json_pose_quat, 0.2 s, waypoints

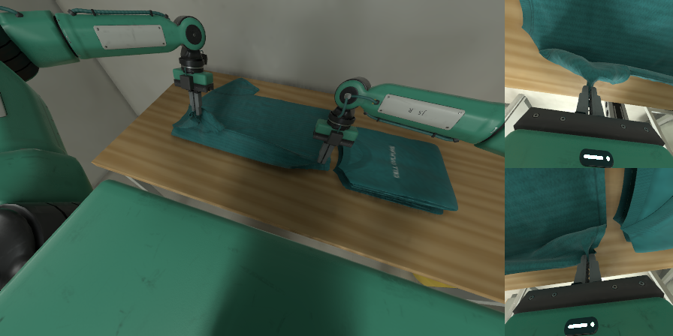R 505 -95 87, -33 1 -94, -1 -100 -1, 3. L 516 354 162, -33 0 -94, -2 -100 0, 4. Base. Head 18 57. Camera 122 23 542, 51 17 -84, 31 -95 0
{"right": {"position": [0.505, -0.095, 0.087], "rotation": [0.004, -0.985, 0.006, 0.170], "gripper": 0.003}, "left": {"position": [0.516, 0.354, 0.162], "rotation": [0.000, -0.986, 0.010, 0.168], "gripper": 0.004}, "base": [0.000, 0.000, 0.000], "head": [0.319, 0.996]}

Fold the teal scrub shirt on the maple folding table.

{"right": {"position": [0.520, -0.095, 0.085], "rotation": [0.005, -0.981, 0.006, 0.193], "gripper": 0.000}, "left": {"position": [0.546, 0.354, 0.158], "rotation": [0.001, -0.981, 0.009, 0.191], "gripper": 0.001}}
